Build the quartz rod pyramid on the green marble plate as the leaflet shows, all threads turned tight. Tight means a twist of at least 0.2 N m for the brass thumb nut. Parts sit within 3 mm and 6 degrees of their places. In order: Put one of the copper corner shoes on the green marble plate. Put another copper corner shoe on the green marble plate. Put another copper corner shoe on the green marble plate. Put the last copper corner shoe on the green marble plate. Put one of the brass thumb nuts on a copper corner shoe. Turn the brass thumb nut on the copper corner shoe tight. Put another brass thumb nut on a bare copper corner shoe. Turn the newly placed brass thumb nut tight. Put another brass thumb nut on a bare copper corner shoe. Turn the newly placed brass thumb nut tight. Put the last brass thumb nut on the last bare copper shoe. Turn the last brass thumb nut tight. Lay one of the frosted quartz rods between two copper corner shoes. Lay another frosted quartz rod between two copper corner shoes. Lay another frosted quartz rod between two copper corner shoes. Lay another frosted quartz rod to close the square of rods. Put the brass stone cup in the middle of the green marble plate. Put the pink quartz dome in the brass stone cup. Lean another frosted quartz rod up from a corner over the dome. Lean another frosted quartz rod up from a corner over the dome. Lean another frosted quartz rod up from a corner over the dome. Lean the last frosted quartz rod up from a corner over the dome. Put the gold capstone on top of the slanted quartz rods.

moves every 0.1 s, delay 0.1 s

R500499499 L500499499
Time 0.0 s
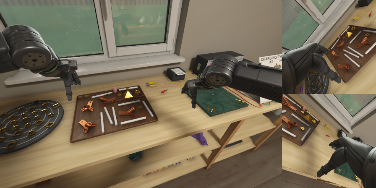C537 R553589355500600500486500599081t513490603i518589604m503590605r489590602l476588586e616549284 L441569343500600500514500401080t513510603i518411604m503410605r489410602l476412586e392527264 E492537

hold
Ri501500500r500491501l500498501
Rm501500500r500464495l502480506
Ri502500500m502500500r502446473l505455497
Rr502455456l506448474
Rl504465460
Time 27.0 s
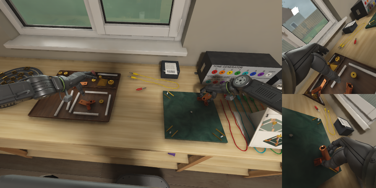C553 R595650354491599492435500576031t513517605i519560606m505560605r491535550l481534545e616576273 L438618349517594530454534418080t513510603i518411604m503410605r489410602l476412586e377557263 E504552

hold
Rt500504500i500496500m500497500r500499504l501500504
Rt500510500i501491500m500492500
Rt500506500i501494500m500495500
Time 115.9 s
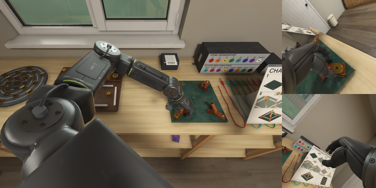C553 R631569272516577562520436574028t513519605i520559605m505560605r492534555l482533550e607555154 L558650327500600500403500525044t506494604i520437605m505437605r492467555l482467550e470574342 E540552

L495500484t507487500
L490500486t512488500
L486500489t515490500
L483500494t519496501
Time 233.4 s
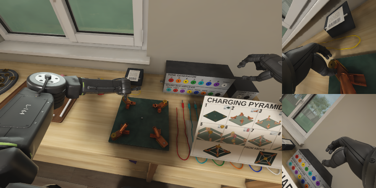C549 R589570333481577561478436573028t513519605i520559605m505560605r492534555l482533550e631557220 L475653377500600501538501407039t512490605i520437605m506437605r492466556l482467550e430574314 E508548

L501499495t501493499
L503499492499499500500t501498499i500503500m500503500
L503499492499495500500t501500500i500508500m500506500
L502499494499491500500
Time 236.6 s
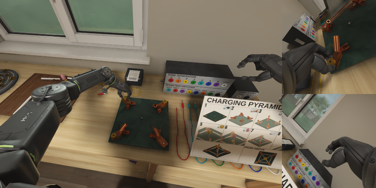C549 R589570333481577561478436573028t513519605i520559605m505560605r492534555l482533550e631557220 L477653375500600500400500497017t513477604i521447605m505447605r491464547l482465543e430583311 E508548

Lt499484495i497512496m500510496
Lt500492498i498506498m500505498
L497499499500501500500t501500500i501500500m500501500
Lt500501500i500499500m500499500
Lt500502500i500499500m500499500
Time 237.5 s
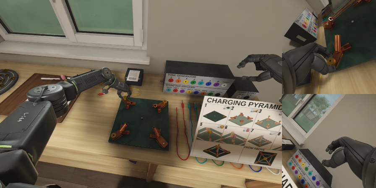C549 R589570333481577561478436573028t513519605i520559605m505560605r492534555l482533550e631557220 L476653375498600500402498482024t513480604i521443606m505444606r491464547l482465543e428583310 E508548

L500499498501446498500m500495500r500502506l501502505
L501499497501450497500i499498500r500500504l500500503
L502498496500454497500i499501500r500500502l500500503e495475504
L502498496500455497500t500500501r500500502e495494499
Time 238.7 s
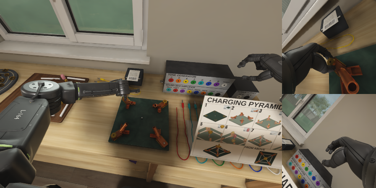C549 R589570333481577561478436573028t513519605i520559605m505560605r492534555l482533550e631557220 L476652375501600500533500406025t512479605i520446606m505438606r492466555l482468550e425579311 E508548

Lt503485496i499505498m500508498r500500499l500499499
Lt505473489i498513495m499514495r500500497l500500498
Lt506465484i498518493m499517494
L499499500500504500500m500511495l501500498
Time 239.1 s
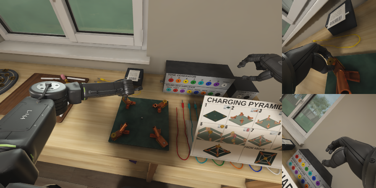C549 R589570333481576562478436573028t513519605i520559605m505560605r492534555l482533550e631557220 L476652375500600500546500411017t510476604i520446605m505446603r492466554l482467549e429581312 E508548

L499499500500517500500t507466484i497520492m500511496r500500498l501499498e490494499
L499499501500530500500t507468485i496518493m500510496r500500498
L500499501500540500500t507470487m500509497r500500498l500500498
L500499500500545499500t505472488i498515494m500506497r500500498l500500498
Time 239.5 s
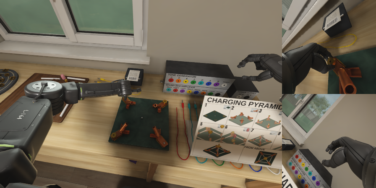C549 R589570333481576562478436573028t513519605i520559605m505560605r492534555l482533550e631557221 L476652375499600500524500403016t513476604i519446605m505448603r492466551l483467546e425579311 E508548

L500499500500547499500t503475490i499514495m500504498r500500498e477489494
L500499500500548499500t500477492i500512496m500502499r500500498l500500498
L501499499500548500500t498479492i499514495r500499498l500499498
L501499499500544500500t498479493
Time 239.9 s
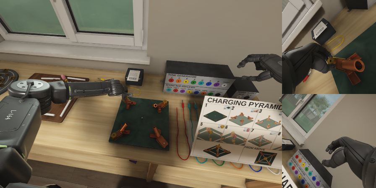C549 R589570333481577561478436573028t513519605i520559605m505560605r492534555l482533550e632557221 L477653375500600499481499402016t514476604i519445605m505448603r492466549l482467544e419577309 E508548

L501499500501531500500t499480493
L500499500501517499500t500479493i498515495m500504499r500499499l500499499
Lt500477492
hold
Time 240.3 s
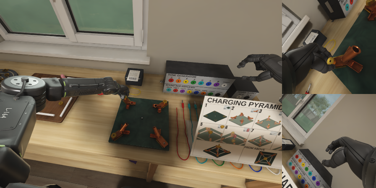C549 R589570333481577561478436573028t513519605i520559605m505560605r492534555l482533550e632557220 L476653375500600500450500413017t513476604i519445605m504447603r492465548l482465543e417573309 E508548

hold
Lt499478492r499499500
L500499499500504500500t498479492i499515495
L500499499499515500500
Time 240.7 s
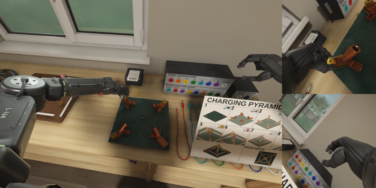C549 R589570333481577561478436573028t513519605i520559605m505560605r492534555l482533550e631557220 L476653375500600500449500414016t513475604i519445605m504447603r491464547l482465542e417573309 E508548

L500499499499527500500
L500499500500536500500
L500499500501542500500
L501499499501545499500
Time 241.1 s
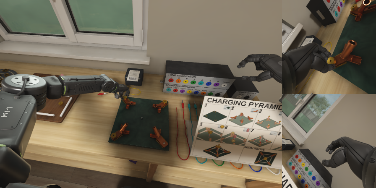C549 R589570333481577561478436573028t513519605i520559605m505560605r492534555l482533550e631557220 L476653375499600499429498430016t513475604i519445606m504448603r491464547l482465542e418572309 E508548

L501499498501547499500t496480493m501502499
L501499498500548498500
L501499497500547498500
L501499496500536498500t494481492i499515495
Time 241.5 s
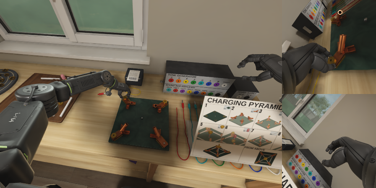C549 R589570333481577561478436573028t513519605i520559605m505560605r492534555l482533550e632557220 L476653375499600500404499471016t515475604i519443606m505449603r491464547l482465542e422581309 E508548

L501499495500523499500t493481492i500514496m500501499
Lt501486495
Lt502485495i500517495
Lt503483494i498519494m501501500
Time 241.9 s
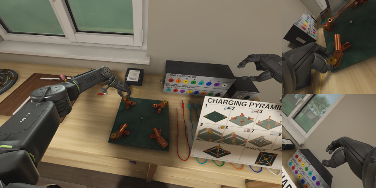C549 R589570333481577561478436573028t513519605i520559605m505560605r492534555l482533550e631557219 L476653375500600500400500495013t508472603i520443606m504450602r491464547l482465542e430584310 E508548

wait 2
Lt502490497i498511497m500501500
L499499495500502501500t500499500i500501500m500499500
Lt500501500i500499500
L499499495500499501500t500501500i500498500m500498500
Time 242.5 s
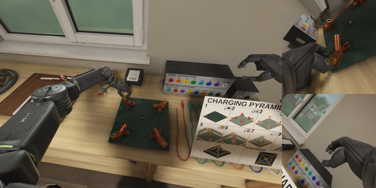C549 R589570333481577561478436573028t513519605i520559605m505560605r492534555l482533550e631557219 L476652375500600500400500496014t508474603i521443606m504450603r491464547l482465542e431584310 E508548

L500499496500483501500t500502500i500498500m500497500e481494496
L500499496500465501500t500502500i500498500m500496500e464487492
L499499496501451501500t502507500i500495499m501490501r500500501l500501501e459478492
L499499497501445500500t505499501i499507499m502497503r501502508l501502508e467469495
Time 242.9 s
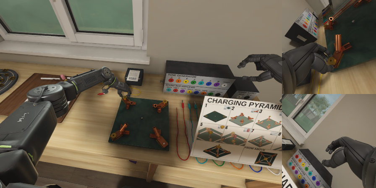C549 R589570333481577561478436573028t513519605i520559605m505560605r492534555l482533550e631557219 L476652375499600500401499483019t507476603i521441606m504447602r491464547l482465542e426582310 E508548

L500499497501447498500t505493499i498509498m501500501l501502507
L501499497501453497500t505478494i498516496m500509498r500501504l501501504e493467505
L501499497501460497500t505468486i497518494m499514494r500500498l500499498e496482502
L501498497501472497500t507467484i497519493m500514494r500500498l500500498
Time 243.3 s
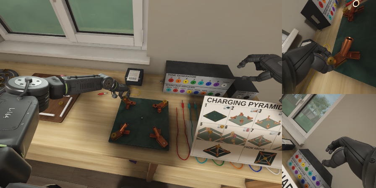C549 R589570333481577561478436573028t513519605i520559605m505560605r492534555l482533550e631557220 L476653375497600500426498433017t510475604i520444605m505446604r492466554l482467549e419573310 E508548

Li497519493r500500498l500500498
Lt511470486r500500498l500500498
Lt512473488i497517494m499512495
L501498499t512476490i496514495m499510496r500500498l501499498
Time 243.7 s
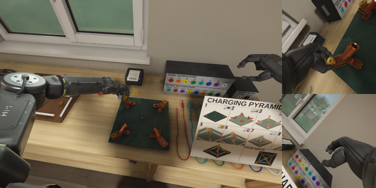C549 R589570333481577561478436573028t513519605i520559605m505560605r492534555l482533550e632557220 L476653375500600500444500417013t506472603i522446605m506446604r492466551l482467546e418571309 E508548

L501498499500503500500t511480492i496512496m499508497r500500498l501499498
L501498499499514500500t511483494i496510497m500506498e502502500
L500498499499526500500t512485495i497509497m500505498r500499498l500499499
L500498499500535500500t512487496m500505498
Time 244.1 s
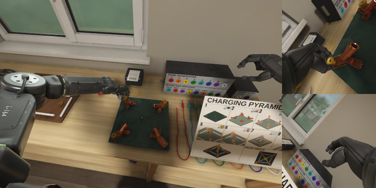C549 R589570333481577561478436573028t513519605i520559605m505560605r492534555l482533550e631557220 L476653375500600500441500419014t507473603i521445605m505446604r492466549l483466544e418571309 E508548

L501498499500537499500t510487496i498509497m500504498l499499499
L501498498501528499500i498510497m500503499r499499499
Lt506484495i498513497m500504499
Lt504480493i498515496m500505499
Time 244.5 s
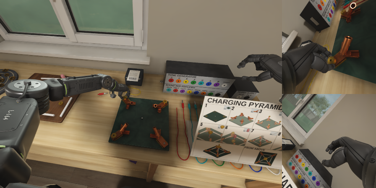C549 R589570333481577561478436573028t513519605i520559605m505560605r492534555l482533550e632557220 L476653375499600500417499444016t514474604i520443606m505447603r492465548l482465543e418577308 E508548

Lt503479492i498515495m500505498
L502499497
Lt503481493i498514495m500504498
Lt502482494m500503499
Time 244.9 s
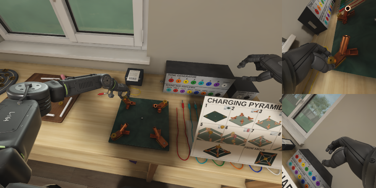C549 R589570333481577561478436573028t513519605i520559605m505560605r492534555l482533550e632557220 L476653375500600501414500450016t514475604i520444606m505448604r491464547l481465543e418578308 E508548

hold
L502499497499502500500
L502498497499508500500i499513496
L502498497499515500500t502482494
L502498497500521500500t501482494m500502499
L502498496500522499500i499512497
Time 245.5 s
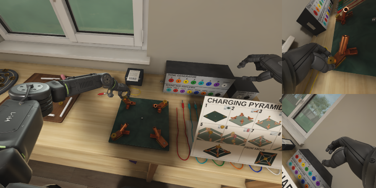C549 R589570333481577561478436573028t513519605i520559605m505560605r492534555l482533550e632557220 L476653375499600500410499457016t514475604i520444606m505449604r491464547l481465543e421580308 E508548

L502498496500517499500t499483494m500501499
Lt499488496i499509497
Lt499496499i500503499m500501500
Lt499501500i500500499m500499500
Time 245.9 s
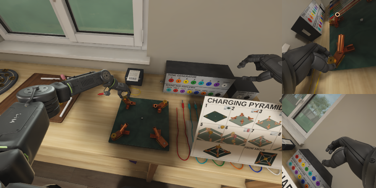C549 R589570333481577561478436573028t513519605i520559605m505560605r492534555l482533550e632557219 L476653375500600501404500472017t516475604i520443606m504449603r491464547l481465543e423582308 E508548

Lt499501500i500499500m500498500
Lt499501500i500498500m500498500
L500498497t500501500i500497500m500497500
Lt500505500i500494500m501493501r500500501l500500501
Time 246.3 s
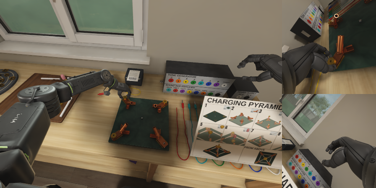C549 R589570333481577562478436573028t513519605i520559605m505560605r492534555l482533550e631557220 L477652375500600501404500474021t515478605i520442606m504447604r491464547l481465543e423582309 E508548

Lt499506500i500496500m501491501l500501502
Li500498500m501493501r500502505l501502505
Lt498502500m501497501r500501503l501501503
Lr501503504l501501504
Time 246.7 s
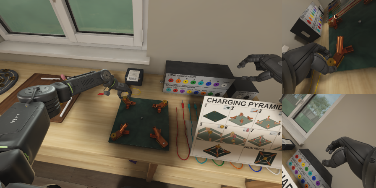C549 R589570333481577561478436573028t513519605i520559605m505560605r492534555l482533550e631557220 L477652375500600500403500474033t514484605i520437606m505438605r491465549l481466545e423582309 E508548

L499498499i500501500r501502503l501501503
L499492499
L496486499500499500500
L485481498500494500500r500499501l500500501
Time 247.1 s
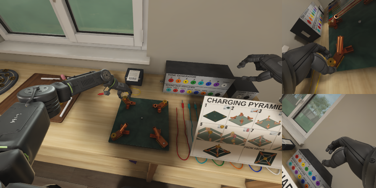C549 R589570333481577561478436573028t513519605i520559605m505560605r492534555l482533550e631557220 L477652375500600500403500474033t513484605i520438606m506438606r492468554l482467549e423582309 E508548

L470479497500487500500t500501500i500499500m500499500e469480492
L453482496500478500500
L439486494500471500500r499499501
L431491493500466499500
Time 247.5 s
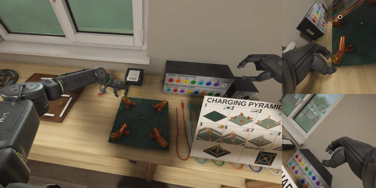C549 R589570333481577561478436573028t513519605i520559605m505560605r492534555l482533550e631557220 L470646374500600500407500464034t513484605i520437606m506437606r492467554l482467550e414577306 E508548

L428493493500465499500
L427495493500464499500
L427497493499464500500e466482471
L426498493499464500500e471483474
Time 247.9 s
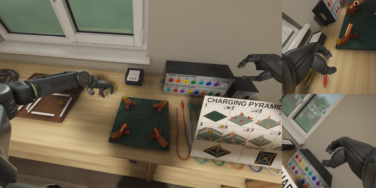C549 R589570333481576562478436573028t513519605i520559605m505560605r492534555l482533550e632557220 L448643373500600500426500433035t513485605i520437606m506437606r491466555l482467550e399571297 E508548

L426499493500464500500
L427500493500464500500
L427500493500464500500
L427501493500463500500
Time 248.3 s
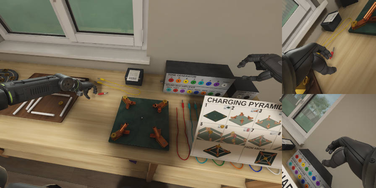C549 R589570333481577561478436573028t513519605i520559605m505560605r492534555l482533550e632557220 L423643371500600500461500408035t513485605i520437606m506437606r491466555l482467550e389565287 E508548

L426502494500463500500
L426503494501463500500
L428504494500464500500
L433504494500467500500e496500494
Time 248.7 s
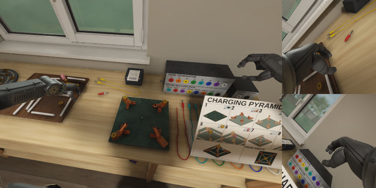C549 R589570333481577561478436573028t513519605i520559605m505560605r492534555l482533550e632557221 L403644369501600500495500400035t513485605i520437606m506437606r491466555l482467550e386565282 E508548

L440504495500470501500
L451505496500476501500
L462505497500482501500
L474505497
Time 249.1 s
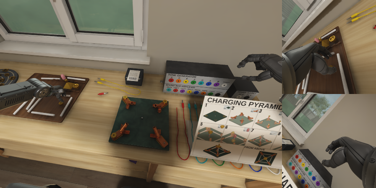C549 R589570333481577561478436573028t513519605i520559605m505560605r492534555l482533550e632557221 L382646368501600500530499405035t513485605i520437606m506437606r491466555l482467550e385566280 E508548

L484504498500494500500
L491502498
hold
hold
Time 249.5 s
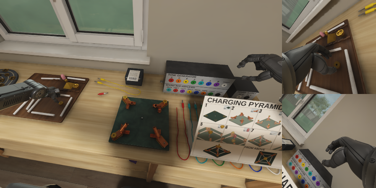C549 R589570333481577561478436573028t513519605i520559605m505560605r492534555l482533550e632557221 L377647367501600499537499407035t513485605i520437606m506437606r491466555l482467550e385566280 E508548

hold
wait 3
L502499499
hold
hold
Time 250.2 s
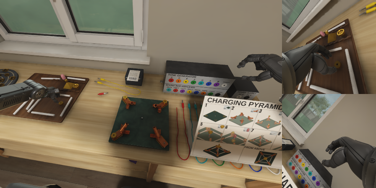C549 R589570333481577561478436573028t513519605i520559605m505560605r492534555l482533550e632557221 L376647367501600499537499407035t513485605i520437606m506437606r491466555l482467550e385566280 E508548

hold
L501500499
L501507499501500501500
L502514499
L501522499
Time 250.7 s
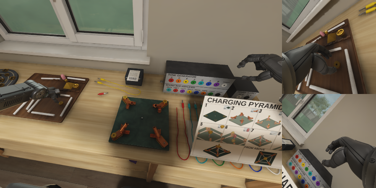C549 R589570333481577561478436573028t513519605i520559605m505560605r492534555l482533550e632557221 L377648367500600500537500407035t513485605i520437606m506437606r491466555l482467550e385567280 E508548

L501524499
L501522499
L500517499t500496500i500504500m500504500
L500511499t500494500i500506500m500506500
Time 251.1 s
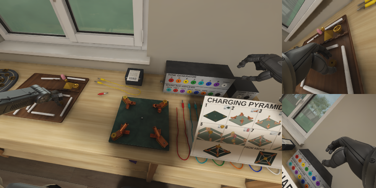C549 R589570333481577561478436573028t513519605i520559605m505560605r492534555l482533550e632557220 L377656367500600500537500407035t513485605i520437606m506437606r491466555l482467550e387570282 E508548

L500506499t500494500i500506500
L500503499t500494500i500506500m500506500
Lt500495500i500506500m500506500
Lt500495500i500506500m500506500
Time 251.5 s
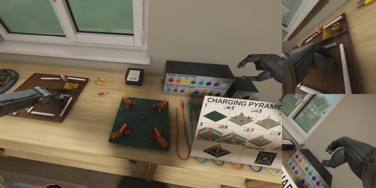C549 R589570333481577561478436573028t513519605i520559605m505560605r492534555l482533550e632557221 L377658367500600500537500407022t513478605i520444606m506444606r491466555l482467550e388571284 E508548

Lt500497499i500502499m500502499
Lt501491498i499503499m499503498r500500499l500500499
Lt501486496i499505498m499505497r500500497l500500498
Lt501484495i499506498m499507497l501500498
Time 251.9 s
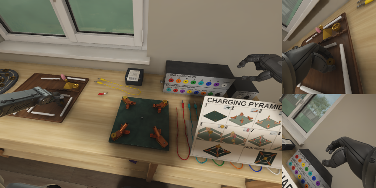C549 R589570333481577561478436573028t513519605i520559605m505560605r492534555l482533550e632557221 L377658367500600500537500407020t513478605i520446606m505445606r491466555l482467550e388572284 E508548

Li499508497m500508497l501500498
L500498499t501490497i499506498m500506498r500500498l501499498
L501492499r500500498
L503485498i499505499r500500498l500500498
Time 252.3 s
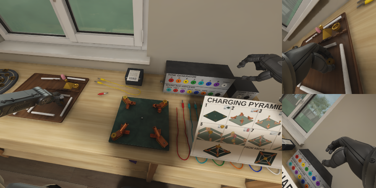C549 R589570333481577561478436573028t513519605i520559605m505560605r492534555l482533550e632557220 L377658367500600500537500407018t513477604i520447605m505445605r491466552l482467547e388571284 E508548

L514479493500503501500r500500498l500500498
L527477487500506501500
L545477481500511500500r500499498l500500498
L558478476500514500500
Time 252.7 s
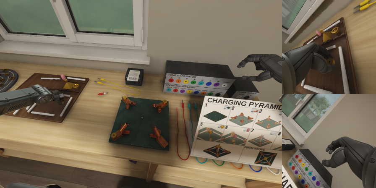C549 R589570333481577561478436573028t513519605i520559605m505560605r492534555l482533550e632557220 L381652365499600500534501406018t513477604i520446605m505445605r492466550l482466545e385569280 E508548

L566481472500516499500t501487497i499506499m500507498r500499498l500499498
L570483470500518499500t501486496i499507498e491489485
L571485470500518499500t501485496m500508497r500499499e494492489
L572486469500518499500r500499499
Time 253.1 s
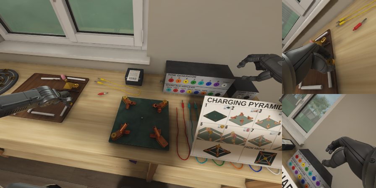C549 R589570333481577561478436573028t513519605i520559605m505560605r492534555l482533550e632557221 L401647358499600501518501402018t513477604i520447606m505445606r492465548l482466543e381566274 E508548

L572487469500518499500l500499500
L572488469500518500500r500499499
L572489469500518500500
L573489469499518499500
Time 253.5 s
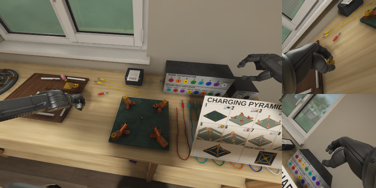C549 R589570333481577561478436573028t513519605i520559605m505560605r492534555l482533550e632557221 L423643349499600501499501400018t512477604i520447605m506445606r492464547l481465543e380564272 E508548

L573490468499518499500
L572490468499518499500e512503522
L572490469500518499500e516504527
L572490469500519500500e519505531
